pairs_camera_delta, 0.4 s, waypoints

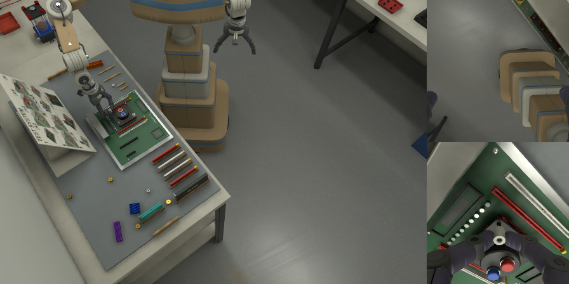R -460 -142 1559, 24 50 83, 21 -86 46, 6, tips 0 -10 145, 0 13 146. L 82 -352 1349, 0 47 88, -100 -4 3, 126, tips 0 75 146, 0 -74 147. Base. Camera 1388, 0 -47 -88

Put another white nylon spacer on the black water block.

R: position x=-1 y=+5 z=+9 rotation rx=+0.0 ry=+0.0 rz=+0.1 grip=-6 thumb thumb_x=+0 thumb_y=+10 thumb_z=-5 index index_x=+0 index_y=-16 index_z=-7 | L: position x=+0 y=+0 z=+0 rotation rx=+0.1 ry=+0.0 rz=+0.0 | base forward=+0 left=+0 turn_left=+0.0
